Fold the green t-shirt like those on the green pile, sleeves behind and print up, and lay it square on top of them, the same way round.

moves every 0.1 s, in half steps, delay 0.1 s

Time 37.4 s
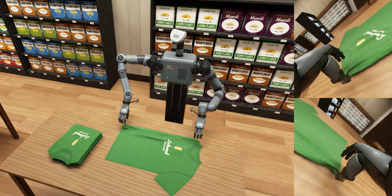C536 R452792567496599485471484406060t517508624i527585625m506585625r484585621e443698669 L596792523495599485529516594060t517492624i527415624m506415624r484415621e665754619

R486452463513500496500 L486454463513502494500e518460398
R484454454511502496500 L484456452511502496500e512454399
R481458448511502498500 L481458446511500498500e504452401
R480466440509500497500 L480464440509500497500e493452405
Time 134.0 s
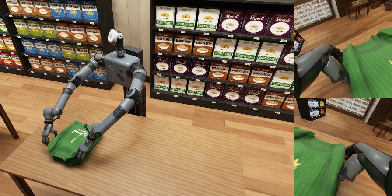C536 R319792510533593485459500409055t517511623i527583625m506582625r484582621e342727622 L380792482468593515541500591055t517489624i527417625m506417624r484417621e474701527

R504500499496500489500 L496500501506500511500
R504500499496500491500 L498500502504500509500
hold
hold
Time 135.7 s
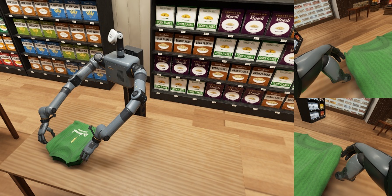C536 R310791514535592485459500409055t517511623i527583625m506582625r484582621e342726621 L389792478465592515541500591055t517489624i527417625m506417624r484417621e484703527

R471488513503500509500 L529488487496500491500e507474497
R475488514503500509500 L524486490496500491500
R483484513504500509500 L519482495496500491500
R494480513504500509500 L518480501498500489500
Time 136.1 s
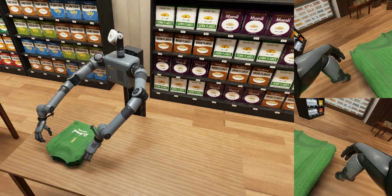C536 R304789517529595487459500409055t517511623i527583625m506582625r484582621e340724622 L395789475471595512541501591055t517489624i527417625m506417624r484417621e486698526

R498472512504500509500e476488530 L518472503496500489500
R500466512504500509500 L515466507496500491500
R500460512504500511500 L513462508496500491500
R499460514504500509500 L511460508496500489500
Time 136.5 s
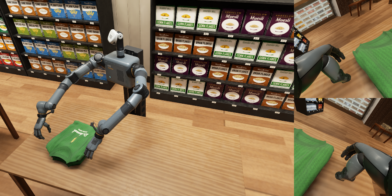C536 R303782519522597490459500409055t517511623i527583625m506582625r484582621e335722628 L399782476478597509541501591055t517489624i527417625m506417624r484417621e487691526

R498458512504500509500 L506458509496500489500
R498458510504500509500 L506458509496500489500
R502460511504500509500 L504460511497500491500
R502462511503500507500 L502462511497500491500
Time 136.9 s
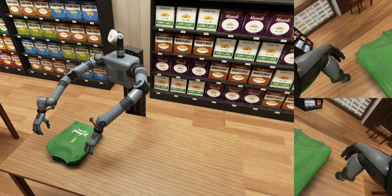C536 R303773522515599494459500409055t517511623i527583625m506582625r484582621e332719633 L401773478486599506541500591055t517489624i527417625m506417624r484417621e489684527

R504464511503500507500 L500466512497500491500
R506466511503500507500 L498466514497500493500
R508470510503500505500 L498468514497500495500
R512470510503500505500 L497470516497502495500
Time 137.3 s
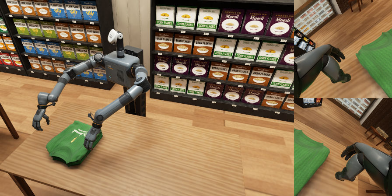C536 R303766525509599496459500409055t517511623i527583625m506582625r484582621e329716637 L401766480490599504541500591055t517489624i527417625m506417624r484417621e490678528

R515470509503500505500 L499472516499502494500
R515472509503500505500 L499472518499500494500
R515474509503498505500 L497474518497500495500
R517476507501498504500 L497476518497500495500
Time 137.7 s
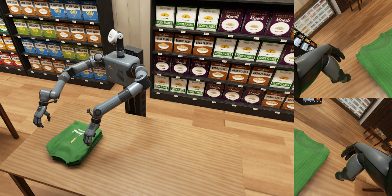C536 R306759527505600498459500409055t517511623i527583625m506582625r484582621e327714639 L400759484494600502541500591055t517489624i527417625m506417624r484417621e491674529

R517476507501500504500e494486511 L497476518499500496500
R515478507 L497478516499500496500
R515480507502500502500 L497480516499500496500
R515482505504500503500 L498482514499500496500
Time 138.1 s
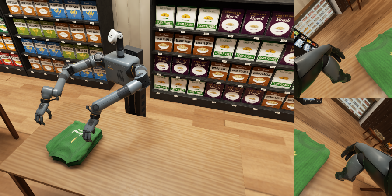C536 R310754528503600499459500409055t517511623i527583625m506582625r484582621e326712641 L400754487498600501541500591055t517489624i527417625m506417624r484417621e490671530

R513484504502500502500 L498484512499500496500
R511486504502500502500 L498486512
R508492503
L500498502
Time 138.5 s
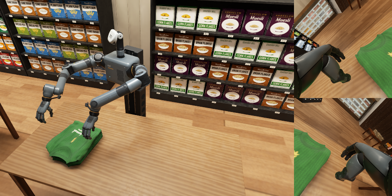C536 R312751529501600500459500409055t517511623i527583625m506582625r484582621e326710642 L399751490500600500541500591055t517489624i527417625m506417624r484417621e490669530

L500500500
R500500498
R502500500t500497500i500502500m500503500r500503500 L500500502t500503500i500498500m500497500r500497500
R506496509t500492500i501508500m500508500r499508500 L502498511t500509500i501492500m500492500r499492500e499488504
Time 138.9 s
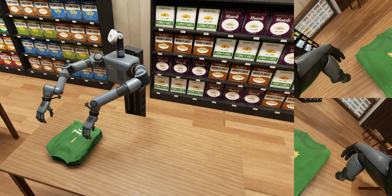C536 R313751529501600500459500409055t517511623i527583625m506583625r484582621e326710642 L399751490500600500541500591055t517489624i527417625m506417624r484417621e490669531

R511494518t500486500i501513500m500513500r499513500 L507494519t500514500i501487500m500487500r499487500e505486505
R514490525t500483500i502516500m500516500r499516500 L509490528t500517500i502484500m500484500r499484500
R517490528t500483498i501515499m500517500r499514500 L510490532t500516498i501485499m500483500r499486500
R519490528 L510490534
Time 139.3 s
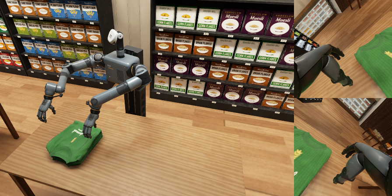C536 R315750533501600500459500409087t517495624i528599625m506598625r483598621e325710646 L400750495500600500541500591088t517505624i528401625m506402625r483402621e491667531

R521490532i500505499r499507500 L512488537i500495499r499494500
R522490536 L511488539
R524486537 L513488543t500501500
R525486539 L514486545
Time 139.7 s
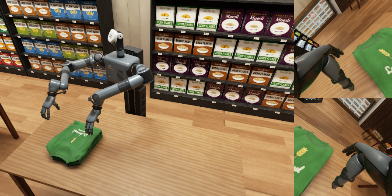C536 R320747541500600500459500409096t517487622i529605624m506607625r482607621e323709653 L403747503500600500541500591096t517512622i529395624m506393625r482393621e495664533

R527486539 L514486547
R527486541e496480536 L516486548500500498500
R527486541 L516486548
R527486543 L516486548
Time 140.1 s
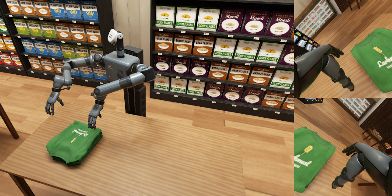C536 R325744550500600500459500409096t517487622i529605624m506607625r482607621e322706661 L406744513500600500541500591096t517513622i529395624m506393625r482393621e499662535

R527486543 L513486549
R527486541 L513486549
R527486541 L514488547e508484510
R525486539 L514488545
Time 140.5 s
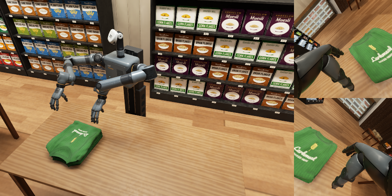C536 R331741559500600500459500409096t517487622i529605624m506607625r482607621e322703670 L409741524500600500541500591096t517513622i529395624m506393625r482393621e502660536

R526488537 L515488543
R524488535 L513488541
R521488532 L512488537
R519488530 L510490534
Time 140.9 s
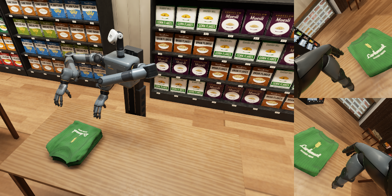C536 R337738567500600500459500409096t517487622i529605624m506607625r482607621e323698677 L412738533500600500541500591096t517513622i529395624m506393625r482393621e503658538

R517492528 L508492532
R516492523 L507494528
R515494519 L508494522
R508496512 L504496513
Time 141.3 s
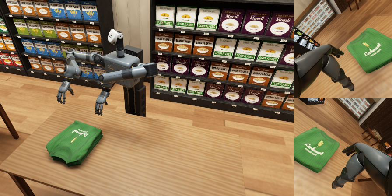C536 R340736573501600500459500409096t517487622i529605624m506607625r482607621e324693683 L413737540500600500541500591096t517513622i529395624m506393625r482393621e504656539

hold
hold
L500500498
hold
